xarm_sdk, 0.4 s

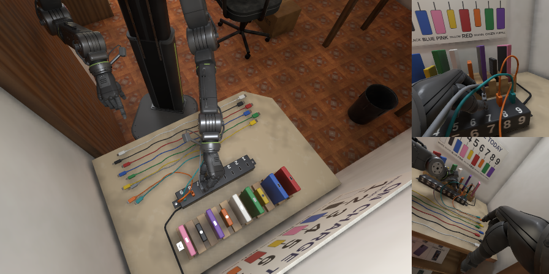R 407 81 142, 18 24 -95, 88 39 26, 60, tips 13 -11 103, 13 88 104, 5 36 63, -9 33 56, -18 33 50. L 611 377 64, 61 -29 -74, -67 -68 -30, 3, tips 10 -29 105, 14 -52 107, 6 -38 53, -8 -36 47, -18 -35 43. Base. Camera 763 405 759, -42 -6 -90, -16 99 1
right.set_servo_cartesian([406.7, 81.1, 142.1, 164.7, -8.1, 115.9])
right.set_gripper_position(633)
right.move_thumb(12.7, -10.6, 103.2)
right.move_index(12.7, 87.6, 104.3)
right.move_middle(5.0, 36.5, 62.6)
right.move_ring(-8.6, 33.5, 55.8)
right.move_little(-18.0, 32.9, 49.9)
left.set_servo_cartesian([611.5, 377.4, 64.0, -158.0, -37.3, -58.7])
left.set_gripper_position(33)
left.move_thumb(10.1, -29.2, 105.3)
left.move_index(13.6, -52.1, 106.7)
left.move_middle(5.5, -37.8, 52.7)
left.move_ring(-8.3, -36.1, 47.0)
left.move_little(-18.3, -35.2, 42.9)
base.move(0.0, 0.0, 0.0)

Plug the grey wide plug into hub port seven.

right.set_servo_cartesian([407.5, 80.1, 141.8, 164.7, -8.1, 115.9])
right.set_gripper_position(636)
right.move_thumb(12.5, -10.3, 103.3)
right.move_index(12.6, 89.1, 104.2)
right.move_middle(5.5, 36.8, 62.9)
right.move_ring(-8.7, 33.5, 55.9)
right.move_little(-17.7, 33.0, 49.8)
left.set_servo_cartesian([612.7, 375.6, 60.7, -158.1, -37.4, -62.2])
left.set_gripper_position(0)
left.move_thumb(13.4, -45.4, 100.1)
left.move_index(15.7, -34.2, 100.7)
left.move_middle(5.5, -37.7, 53.3)
left.move_ring(-8.4, -36.4, 47.5)
left.move_little(-18.1, -35.2, 42.9)
